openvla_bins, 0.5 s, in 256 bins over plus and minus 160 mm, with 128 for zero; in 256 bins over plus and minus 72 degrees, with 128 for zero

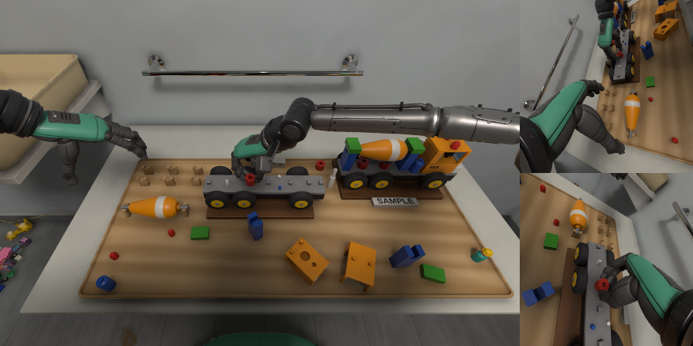R -23 9 583, 5 64 76, -89 -32 33, 19, tips 14 30 124, 24 65 125, 7 63 125, -9 41 58, -21 41 52. L -302 -12 468, -1 64 77, -85 40 -35, 96, tips 15 19 120, 21 -112 120, 4 -113 121, -12 -113 118, -29 -110 98. Base. Head 0 43. Camera 1292, 0 -64 -77

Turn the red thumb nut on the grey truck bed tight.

127 130 128 131 184 194 12 129 128 128 128 128 128 128 128 128 128 130 127 128 128 128 128 128 128 128 128 128 255 128 128 128 128 128 128 128 128 128 128 128 128 128 128 128 128 128 128 128 128
